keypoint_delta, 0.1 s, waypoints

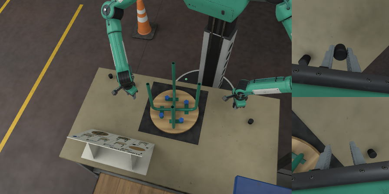R -249 1316 748, 1 100 0, -75 1 66, 43. L 385 1369 668, 0 100 2, -8 -2 100, 27. Base. Camera 1431, -10 87 48, 99 12 0

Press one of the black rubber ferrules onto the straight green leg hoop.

R500500501499501499499501498 L488473502502501490499501510 B500501500
